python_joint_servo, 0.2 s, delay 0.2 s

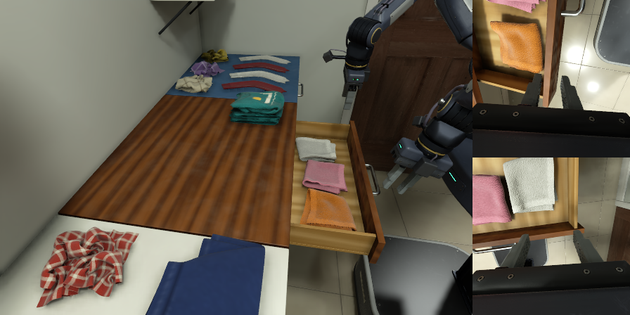R joints 32 37 50 110 -60 69 48, 430 -220 912, 1 -13 -99, 1 -99 13, 67. L joints -5 32 17 141 -96 33 20, 332 125 849, 30 0 -95, -95 -1 -30, 29. Torso joints 502. Base. Camera 598 720 1349, 18 -77 -61, -98 -21 -3
right.servo_j([0.557, 0.645, 0.874, 1.913, -1.049, 1.209, 0.841])
right.gripper.move(0.067)
left.servo_j([-0.090, 0.556, 0.297, 2.464, -1.675, 0.583, 0.343])
left.gripper.move(0.029)
torso.move(0.502)
base.move(0.000, 0.000, 0.000)

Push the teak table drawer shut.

right.servo_j([0.768, 0.538, 0.967, 1.954, -0.903, 1.124, 0.653])
right.gripper.move(0.070)
left.servo_j([-0.090, 0.557, 0.297, 2.463, -1.675, 0.583, 0.343])
